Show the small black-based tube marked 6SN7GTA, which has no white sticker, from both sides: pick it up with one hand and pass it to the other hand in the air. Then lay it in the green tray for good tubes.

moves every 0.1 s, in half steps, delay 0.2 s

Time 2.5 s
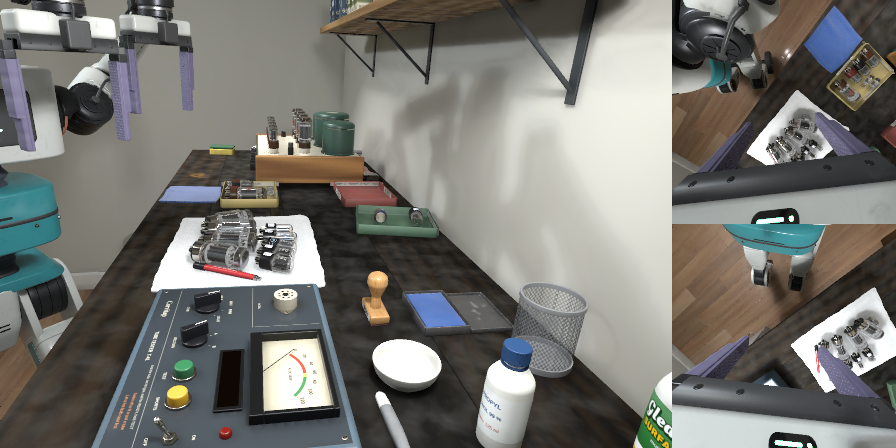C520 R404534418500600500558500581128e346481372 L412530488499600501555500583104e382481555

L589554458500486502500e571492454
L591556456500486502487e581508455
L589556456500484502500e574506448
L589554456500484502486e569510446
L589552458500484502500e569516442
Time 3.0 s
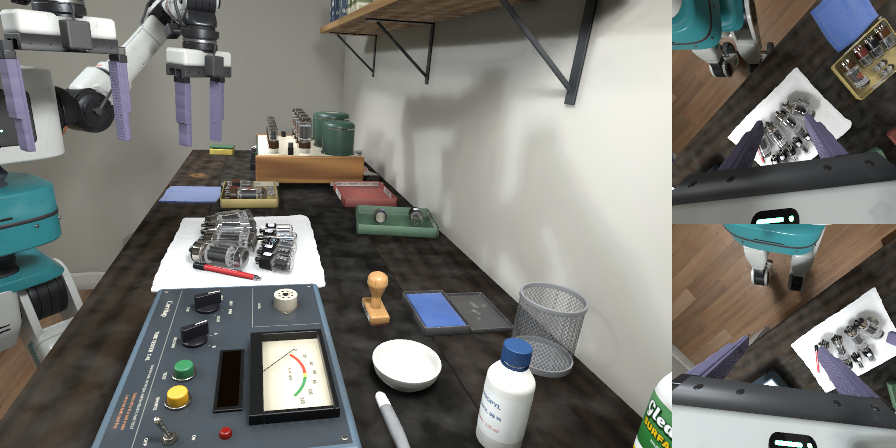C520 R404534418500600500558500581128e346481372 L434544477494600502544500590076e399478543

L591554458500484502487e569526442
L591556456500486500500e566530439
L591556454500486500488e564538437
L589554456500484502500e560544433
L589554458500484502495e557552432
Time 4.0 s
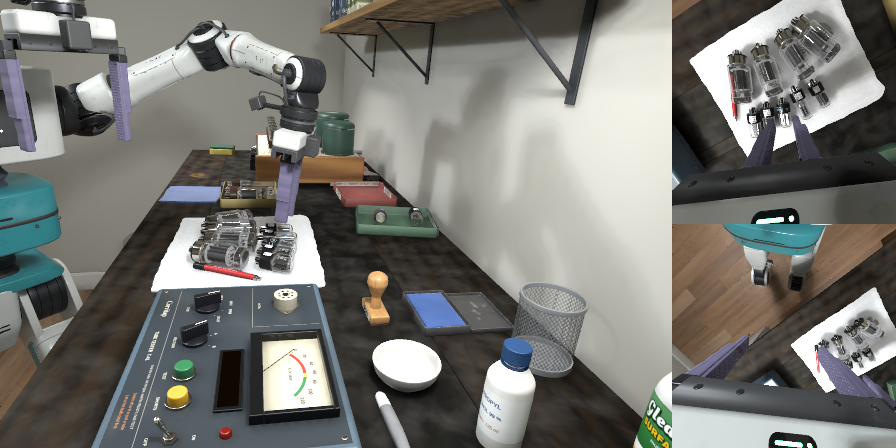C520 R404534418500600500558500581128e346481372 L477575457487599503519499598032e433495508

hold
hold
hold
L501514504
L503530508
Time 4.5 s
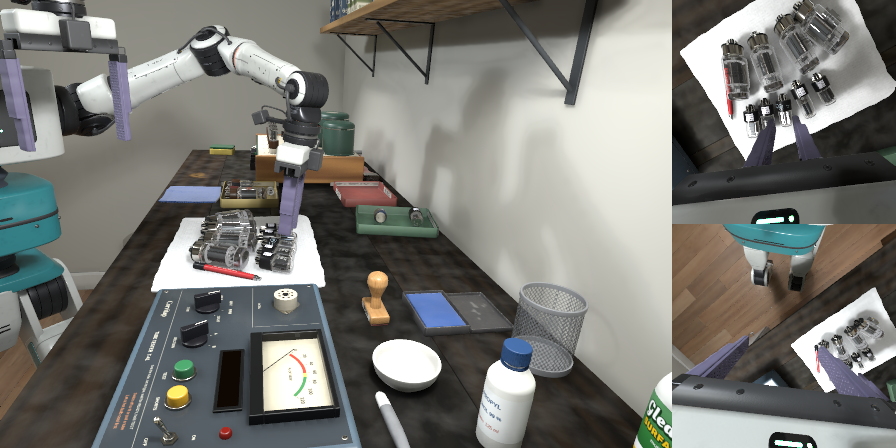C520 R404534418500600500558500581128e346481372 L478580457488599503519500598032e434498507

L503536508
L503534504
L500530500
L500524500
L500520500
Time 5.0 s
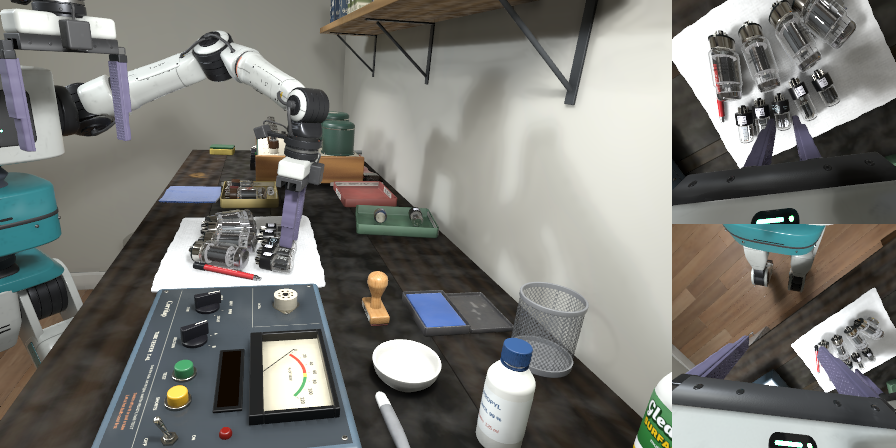C520 R404534418500600500558500581128e346481372 L479587458488599503519500598032e435500507

L500518500
L500510500
hold
hold
L500500500500500500492
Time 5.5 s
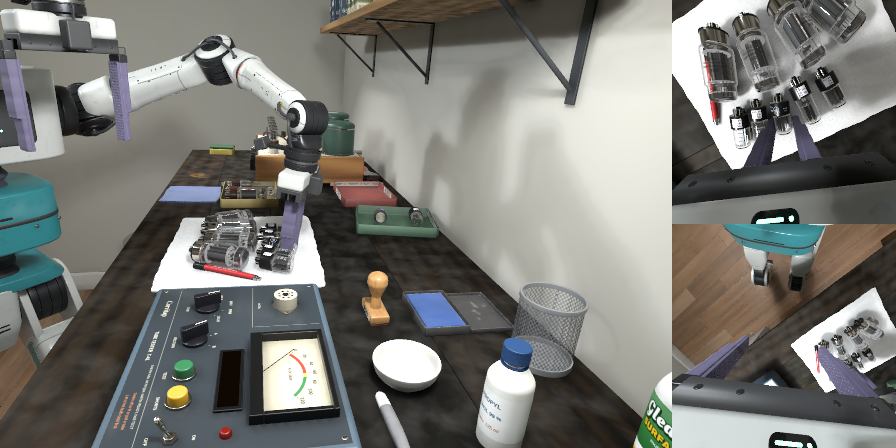C520 R404534418500600500558500581128e346481372 L479592458488599503519500598032e436502507

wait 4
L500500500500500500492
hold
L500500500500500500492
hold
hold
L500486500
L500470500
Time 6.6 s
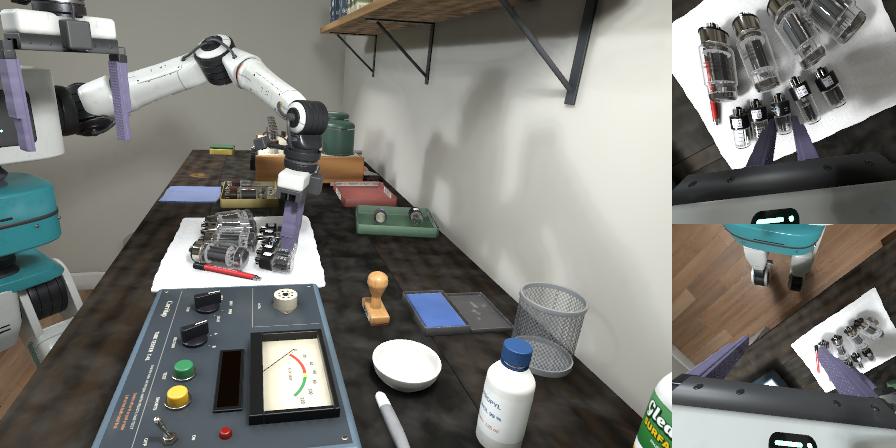C520 R404534418500600500558500581128e346481372 L478592458488599503519500598028e436502507

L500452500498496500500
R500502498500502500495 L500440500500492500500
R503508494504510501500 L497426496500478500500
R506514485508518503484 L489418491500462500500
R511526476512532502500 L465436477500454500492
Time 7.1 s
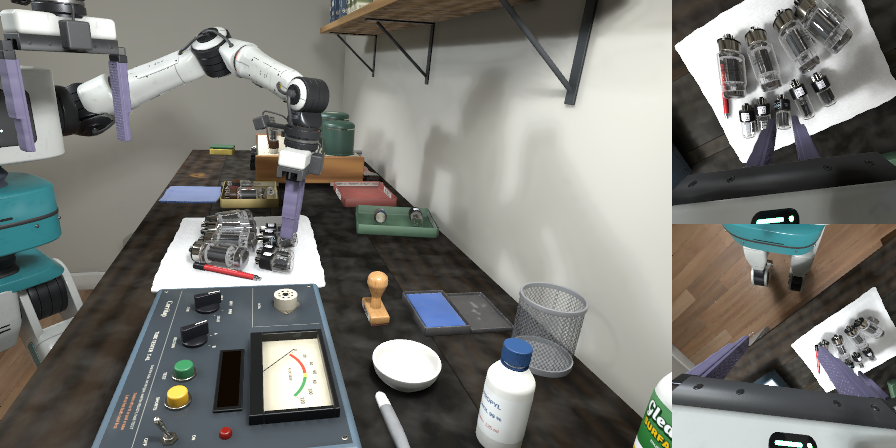C520 R404534418500600500559500580128e346481372 L479580458488599501514500599029e434498508

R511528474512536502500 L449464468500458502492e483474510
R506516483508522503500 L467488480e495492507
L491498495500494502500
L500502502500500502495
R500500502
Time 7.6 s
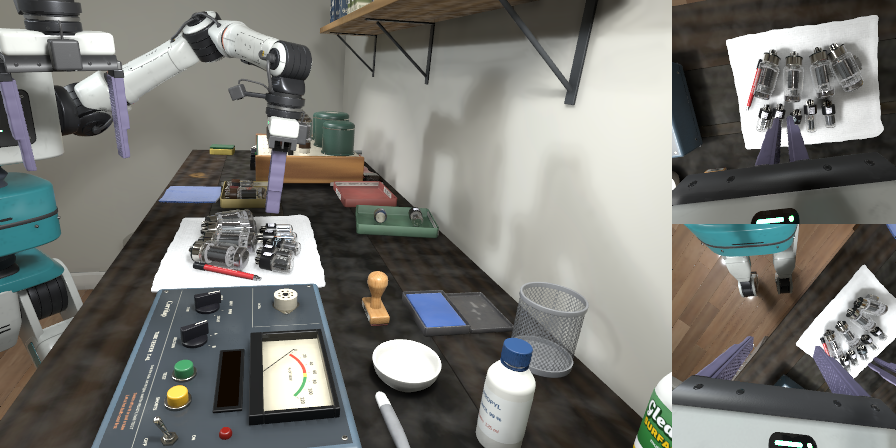C520 R406539413498600510576495565112e346484365 L471568453488599498483500599012e430491510

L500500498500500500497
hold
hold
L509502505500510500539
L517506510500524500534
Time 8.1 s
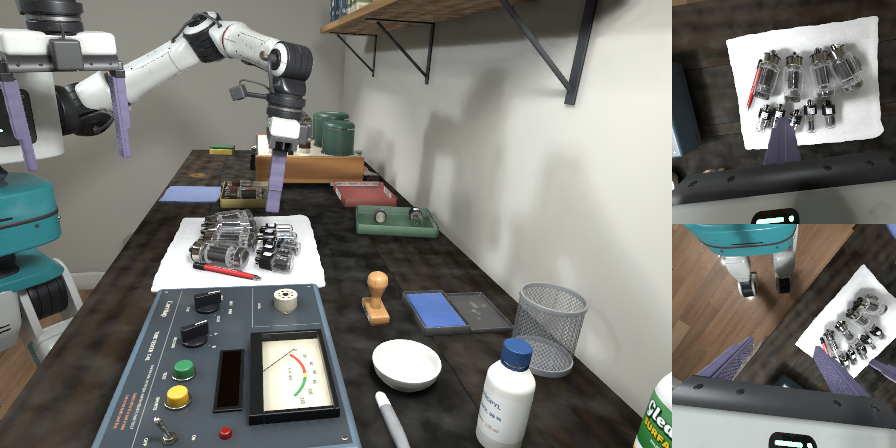C520 R406539413498600509576495565112e346484366 L471569453488599498483500599000e430491510

L528514514500540500500
L536520515500550500519
L534532516500544500500
L528544514500532498500
L517544510500518498500
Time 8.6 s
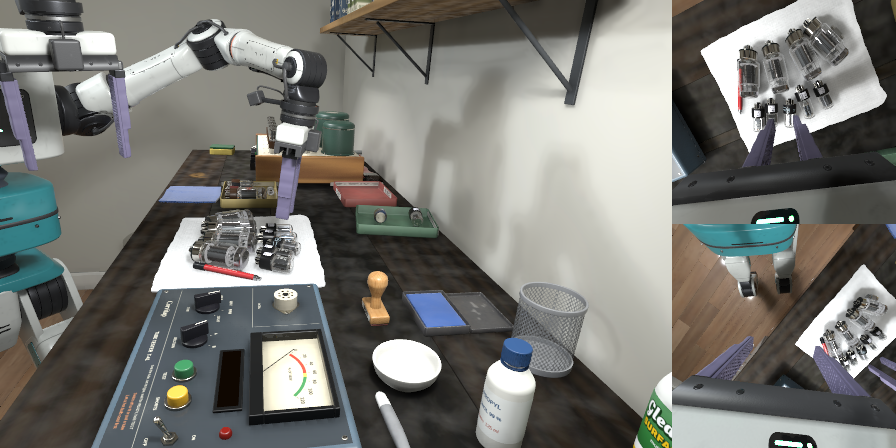C520 R406539413498600509576495565112e346484366 L478572456487599502514500599032e433495508

L506534503
L502518500
hold
hold
hold
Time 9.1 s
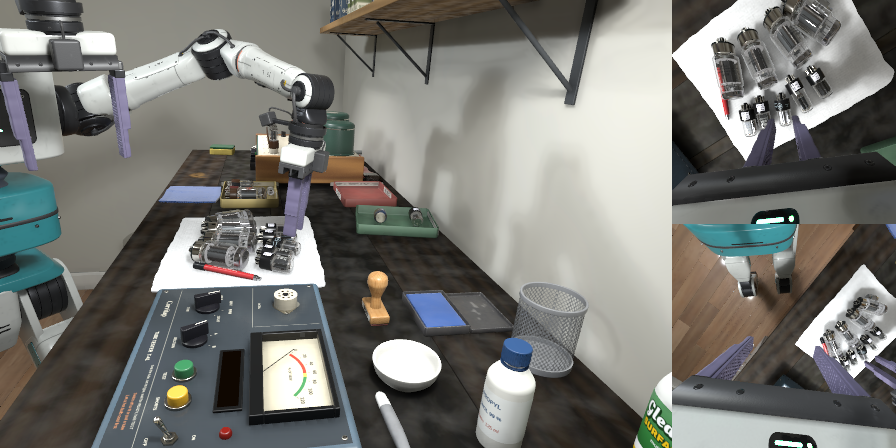C520 R406539413498600509576495565112e346484366 L481581458488599503525500597032e435499506

L500514502500498500500
L498528502500496500500
L498534502
L500532500
L500526500
L500522500
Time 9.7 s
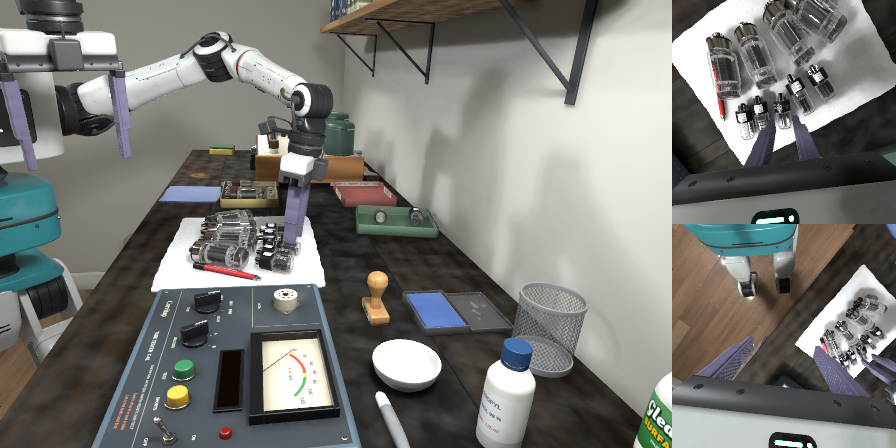C520 R406539413498600509576495565112e346484366 L481586458488599503524500597032e436502506

L500518500
L500516500
L500510500
hold
hold
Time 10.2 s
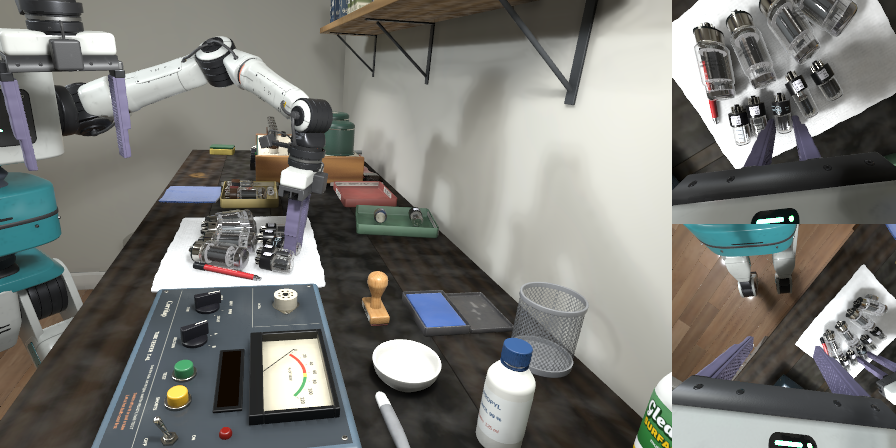C520 R406539413498600509576495565112e346484366 L481591458488599503524500597032e437503506

L500500500500500500492
hold
hold
L500500500500500500492
hold
L500500500500500500492
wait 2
R500500500500500500460 L500484500
R500500500500500500460 L500468500
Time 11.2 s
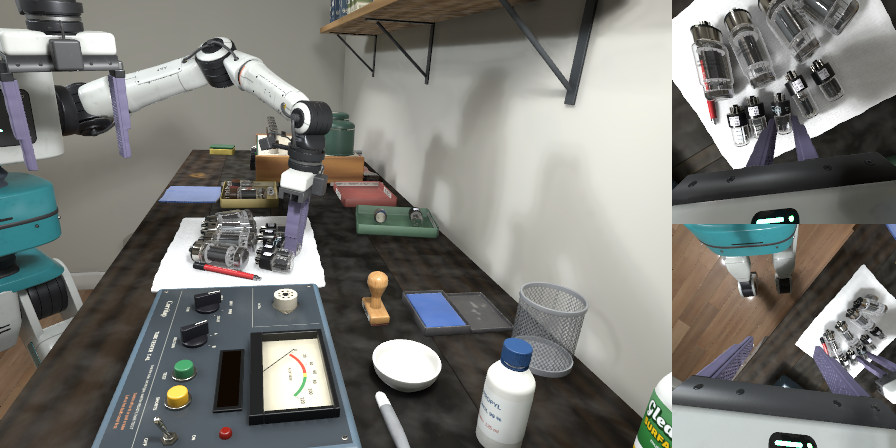C520 R406539413498600509576495565112e346484366 L481592458488599503524500597028e437503506

R500500500500500500460 L500452498500496500500
L500440498500490500500
R500500500500500500460 L496424497500476500500
R500502498500502500477 L487416492500462500500
R501506494504510501500 L463436477500454502500
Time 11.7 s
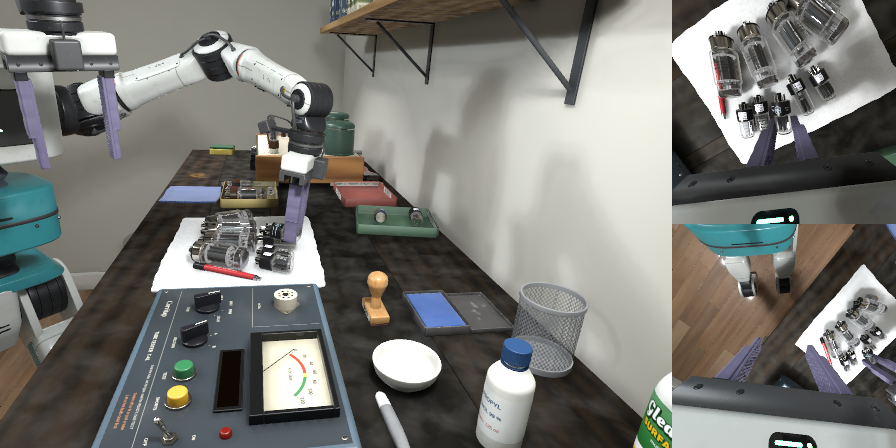C520 R406539413498600509576495565072e346484366 L481582458488599502520500598028e435499507

R506514485508520503500 L434464460500450502500
R513526474513534504500 L414486449502448502500e482476519
R516536466517546504500 L406496444500448502500e490488519
R521544459523558505500 L405500442498450502500e494494515
R526550452525566507500 L405500440498450502500e497498506
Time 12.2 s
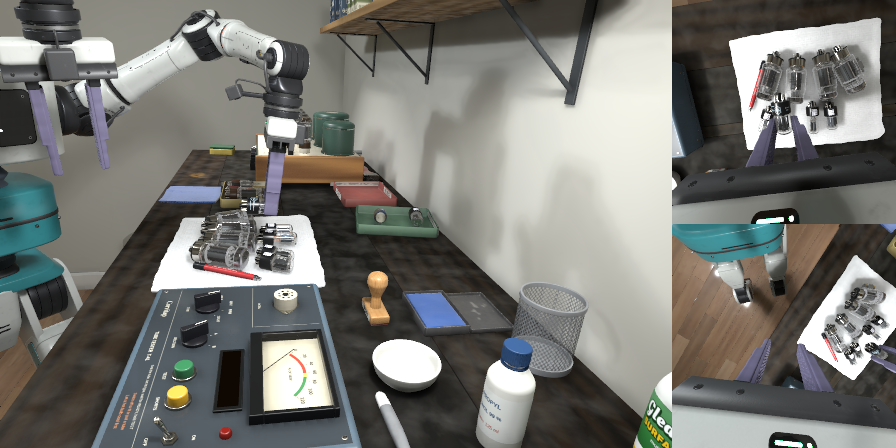C520 R408543410498599515585494552049e345487362 L467568450489599498477500597028e430490510

R527552448527568506500 L403500440500448502500e496494497
R528550450525566507500 L408504444500448500500e498494488
R524544454523560507500 L421520450498448500500e502500486
R521536463519550506500 L438542462498448502500e508508483
R515528474512536502500 L465562477498454502500e512514484
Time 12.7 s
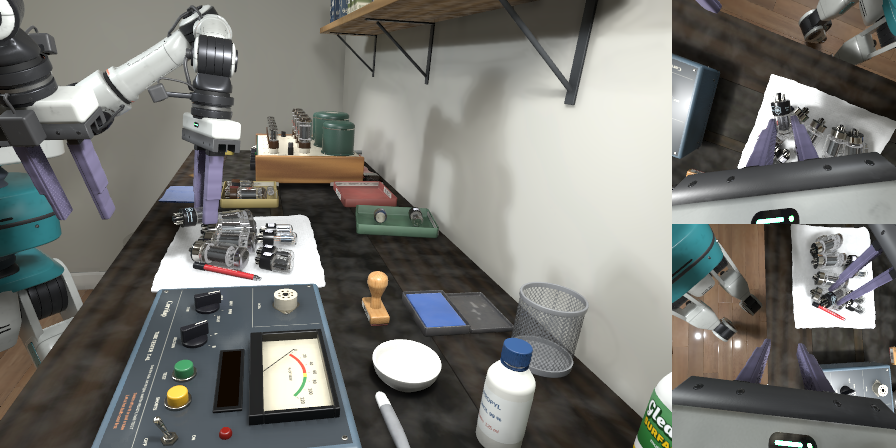C520 R414556398508593536600494493049e339496347 L442568434492599493435500576028e428488510

R510516483508522501500 L487574490498460502500
R505508489504510501500 L498566498498466500500
L502552500498476500500
R500500500 L500536500500486500500
L500524502
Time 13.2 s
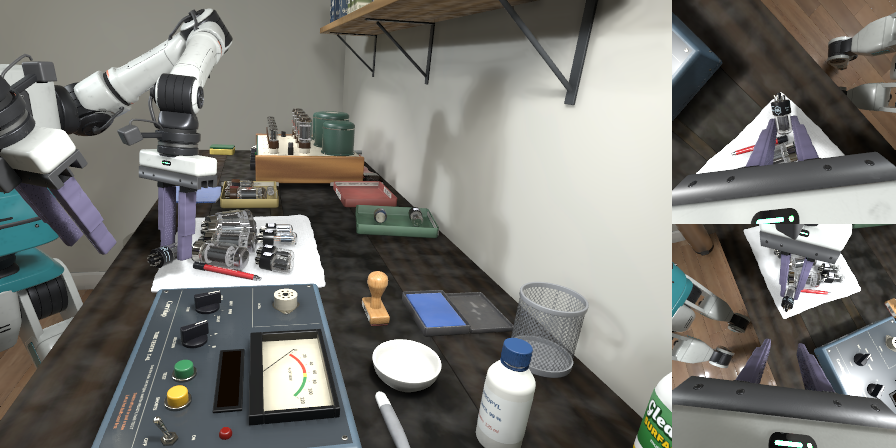C520 R418562391517588543593500463049e334501341 L433584428495599489410500543028e430490505

L500518500
L500516500500500500513
L500510500
L500504500
hold
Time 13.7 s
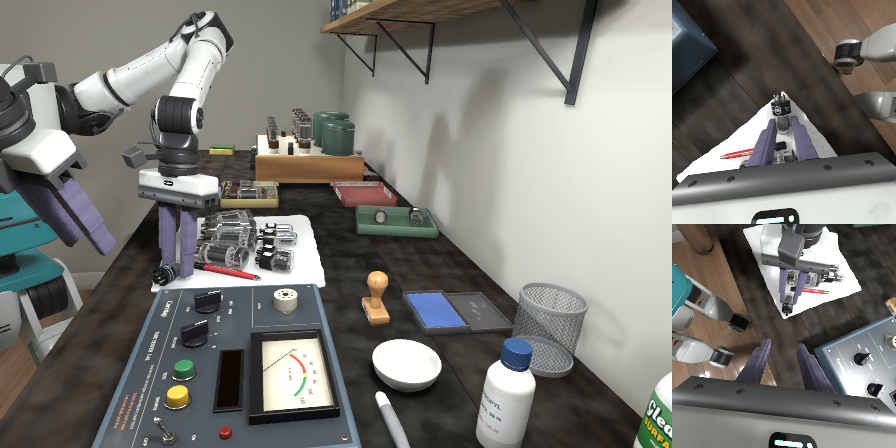C520 R418563391517589543593500463049e334501341 L433591428495599489407500537028e431492503

hold
hold
hold
hold
L502486502
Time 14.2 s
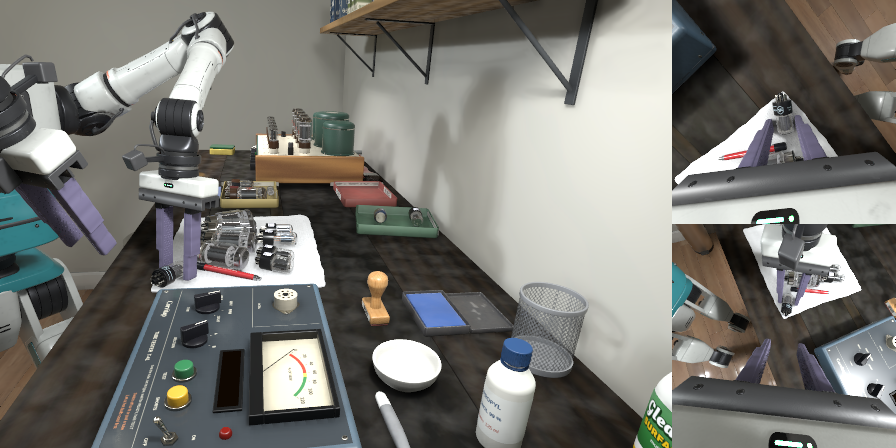C520 R418562391517589543593500463049e334501341 L433592428495599489407500537041e432492502

R500502502 L503466504498500500500
R504506512 L503444506494500501500
R509514525 L503426508488500504503
R517524538 L504408512477500509500e487510586
R521530550 L505398520470500514505e487530611
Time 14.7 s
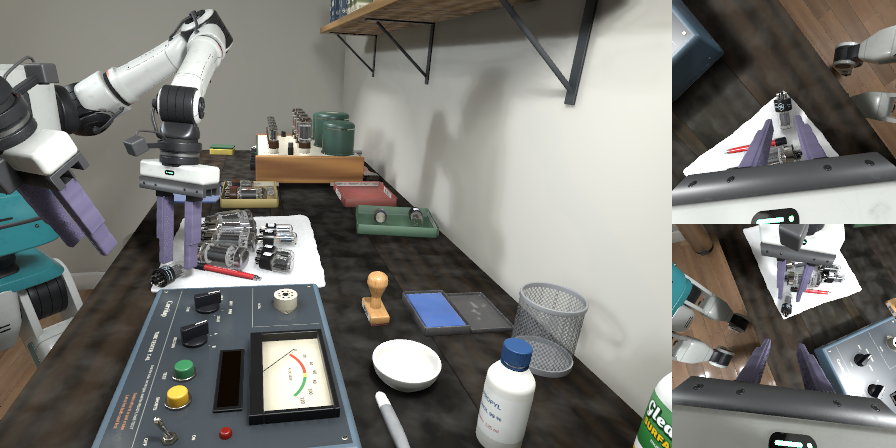C520 R418563392517589543593500463049e335501342 L433585429495599487407500537041e430490507

R522534556 L508398533466498515500
R521534554 L510402541466498515500
R521532552 L510414541470500514500
R521530550500502498500 L509430535473500512503
R517524538 L507450525481498509500
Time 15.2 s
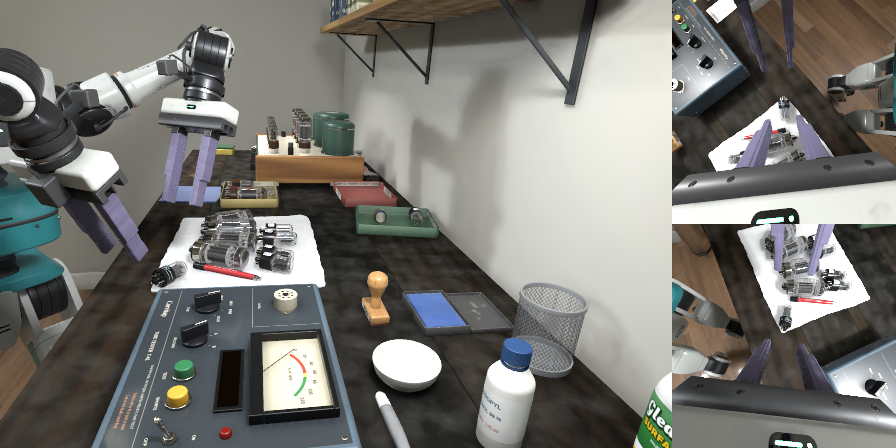C520 R423571405516589543593501463049e343504347 L435558436485590460407501536046e425498535

R512516527 L504466516489500506500
R506508513 L501484506
Re503494506
R500500500 L500500500
hold
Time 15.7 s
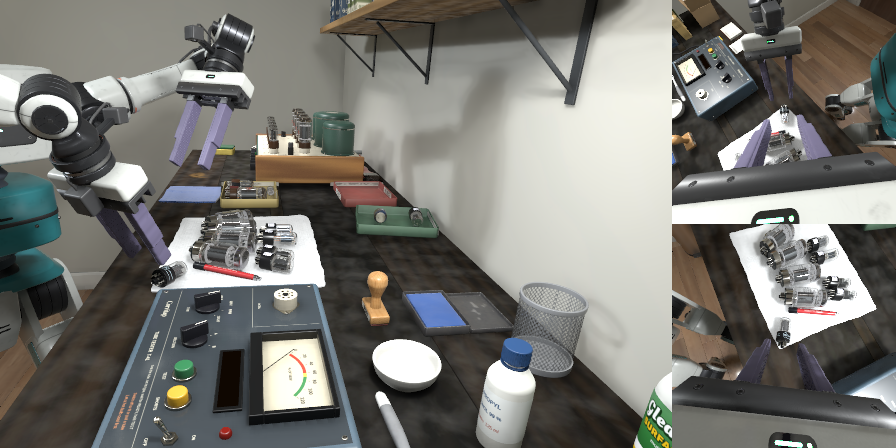C520 R427577414517589543593500462049e349506352 L436546442479581446407500536049e421506546

R500502502
R499514508
R500526514
R503540522
R507550525500502500500
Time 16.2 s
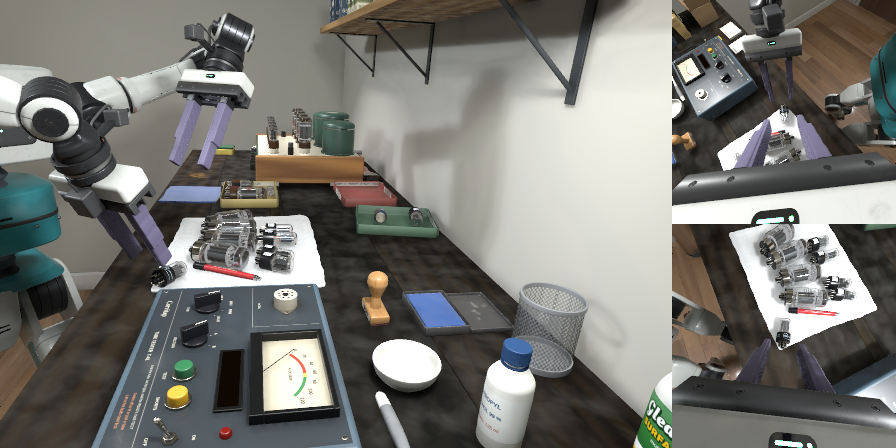C520 R427578415518589543593500462049e349505353 L436546442479582446407500536049e421506546

R507544521
R506530513
R503522510
R503518508
R503510506
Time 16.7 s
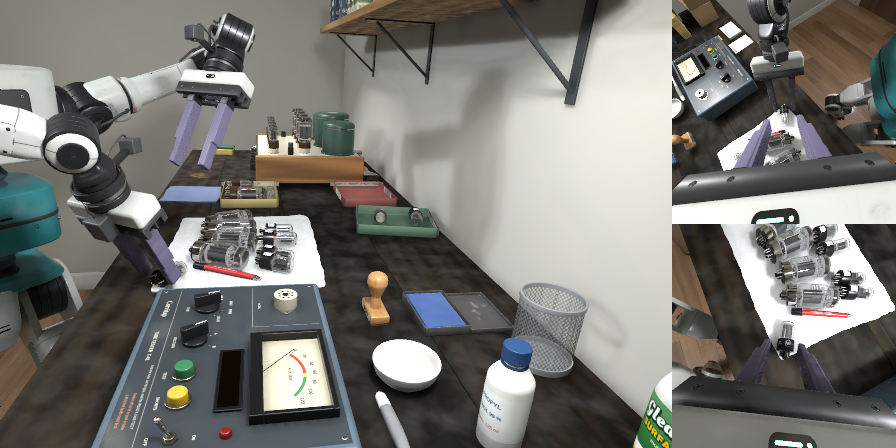C520 R429589420518589543592500462049e354510355 L436546442479582446407500536049e421506545

hold
R500500500
R500500500500500500492
hold
hold
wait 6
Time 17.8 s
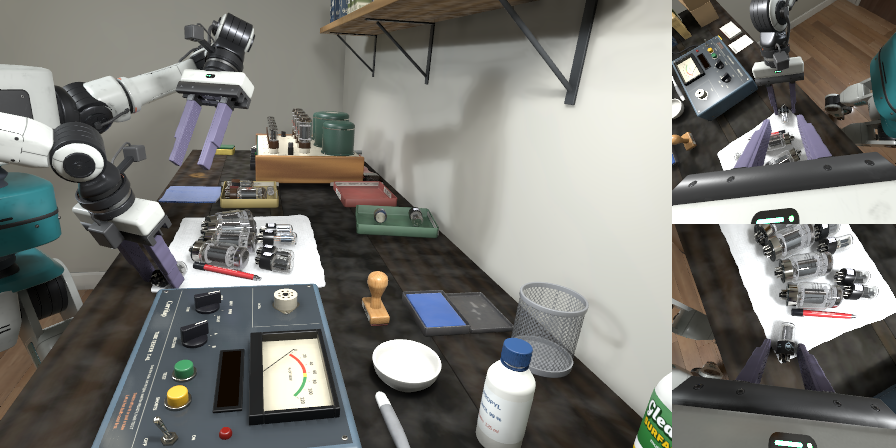C520 R429591422518589543592500462049e355511356 L436546442479582446407500536049e421506545

R500500500500500500492
hold
R500500500500500500492
hold
hold
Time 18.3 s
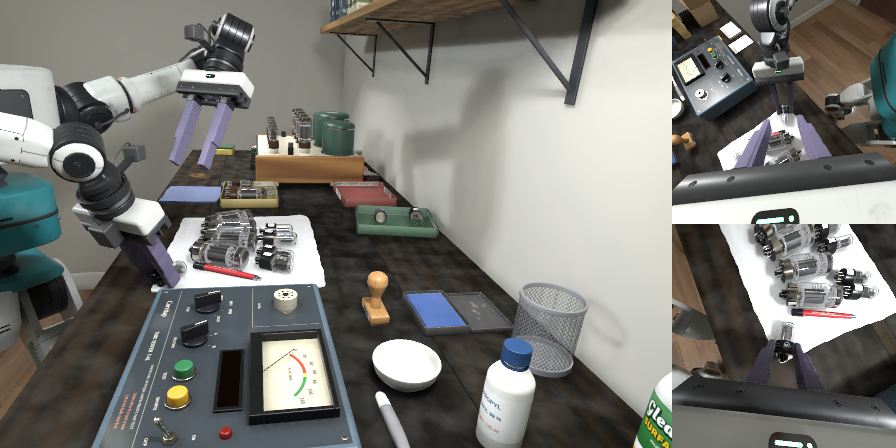C520 R429591422518589543592500462032e355511356 L436546442479582446407500536049e421506546

hold
R500500500500500500492
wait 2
R500488500
R500472500
R500452500500498500500
R500436502
R503420508500498500500
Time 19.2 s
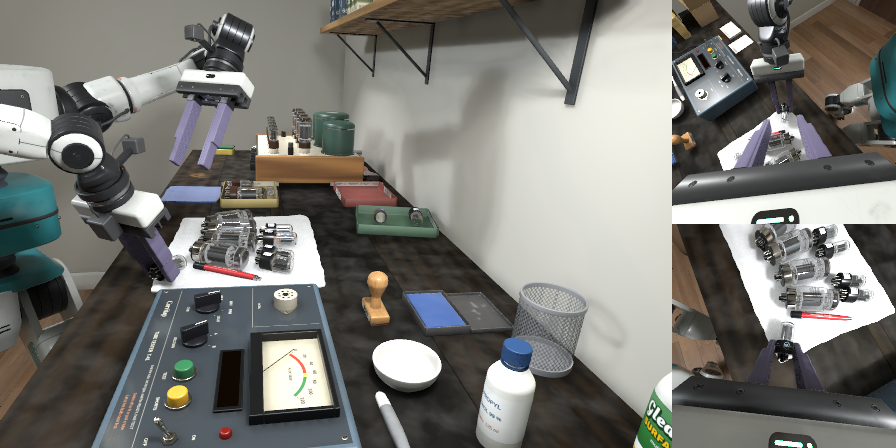C520 R429587422518589543592500462032e354510356 L436546442479582446407500536049e421506545

R504414516e496460519
R504422518500498500500e499462522
R504434516500496500500e501472520
R504452512
R503470508
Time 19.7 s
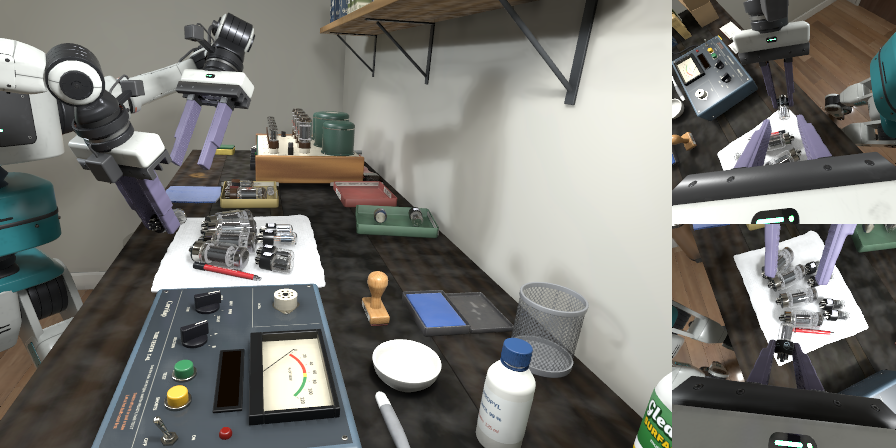C520 R430566425517589543593500464032e353501359 L436546442479582446407500536049e421506546

R501486506
hold
R500500500
hold
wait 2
L497514492
